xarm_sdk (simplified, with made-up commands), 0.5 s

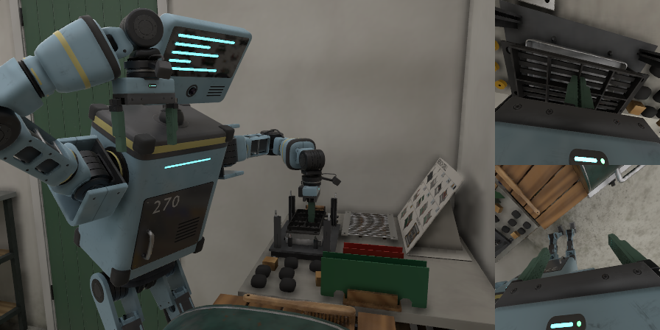R 325 -266 442, 0 0 -100, 0 -100 0, 110. L 288 442 96, 1 0 -100, 38 -92 1, 3. Base. Camera 961 -747 532, -62 77 -18, 78 62 -2
right.set_servo_cartesian([325.4, -266.0, 441.7, -180.0, -0.2, 0.0])
right.set_gripper_position(850)
left.set_servo_cartesian([288.3, 442.1, 95.7, 179.7, -0.4, 22.4])
left.set_gripper_position(21)
base.move(0.0, 0.0, 0.0)

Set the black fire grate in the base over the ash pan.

right.set_servo_cartesian([325.2, -266.4, 441.6, -180.0, -0.2, 0.0])
left.set_servo_cartesian([289.1, 442.4, 82.5, 180.4, 0.3, 22.4])
left.set_gripper_position(3)
base.move(-0.2, 0.1, 0.0)
